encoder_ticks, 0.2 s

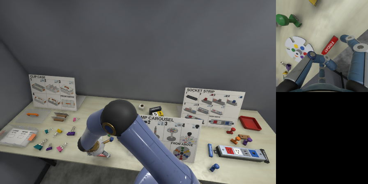R joints -59 45 15 108 -49 31 -70, 269 423 58, 24 2 -97, -97 -3 -24, 84, tips 0 27 99, 54 31 147, -53 30 147. Torso joints 592. Base. Camera 24 160 822, 72 8 -69, 12 -99 0
1380,2558,2217,3277,1494,2403,1253,84,0,27,99,54,31,147,-53,30,147,592,0,0,2048

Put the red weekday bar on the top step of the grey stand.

1186,2530,2089,3324,1372,2423,1477,84,0,26,97,53,31,147,-53,31,147,592,0,0,2048
